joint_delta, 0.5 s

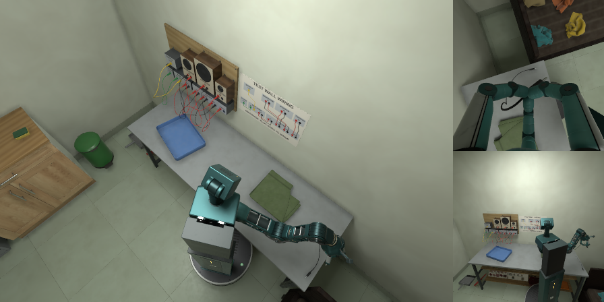R joints 101 70 90 6 -108 154, -51 -569 379, -27 -24 -93, -24 96 -17, 1, tips 0 -8 138, 6 4 135, -10 6 137. Torso joints 555. Base. Camera -314 -129 1620, 50 12 -86, 22 -98 0

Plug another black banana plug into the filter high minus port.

R568692356703552577506t500519484i482489483m521487479 B500500500
